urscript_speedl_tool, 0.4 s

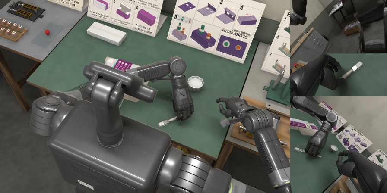R 324 1015 655, -9 98 18, -15 -19 97, 0, tips 32 78 95, 28 109 122, 5 40 64, -10 38 59, -22 37 54. L 155 1129 735, 1 100 0, -29 0 96, 28, tips 15 -26 125, 21 -69 126, 4 -68 125, -13 -69 122, -28 -70 110. Base. Camera 1976, 1 81 59, 100 -1 0

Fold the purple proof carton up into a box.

speedl(in_tool([0.001, 0.001, 0.000, 0.00, 0.00, 0.00]), a=5) # right
rq_move(255) # right
set_thumb([0.000, 0.000, 0.000]) # right
set_index([0.000, 0.000, 0.000]) # right
set_middle([0.000, 0.000, 0.000]) # right
set_ring([0.000, 0.000, 0.000]) # right
set_little([0.000, 0.000, 0.000]) # right
speedl(in_tool([0.067, 0.043, -0.062, 0.26, -0.24, -0.56]), a=5) # left
rq_move(181) # left
set_thumb([0.000, 0.000, 0.000]) # left
set_index([0.000, 0.000, 0.000]) # left
set_middle([0.000, 0.000, 0.000]) # left
set_ring([0.000, 0.000, 0.000]) # left
set_little([0.000, 0.000, 0.000]) # left
set_base([0.000, 0.000, 0.000])
